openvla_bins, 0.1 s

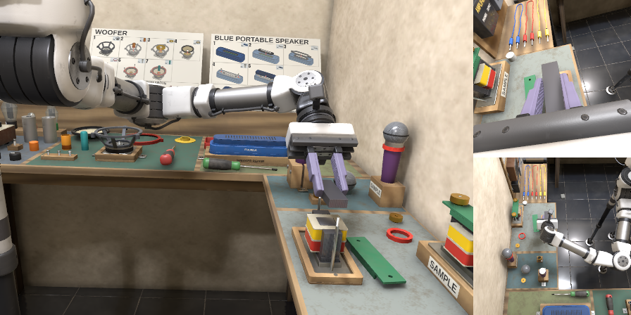R 148 48 596, 3 79 -62, -100 -2 -7, 27. Base. Camera 329, 5 -96 -29

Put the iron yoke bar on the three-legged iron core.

128 135 130 129 130 129 0 128 128 128
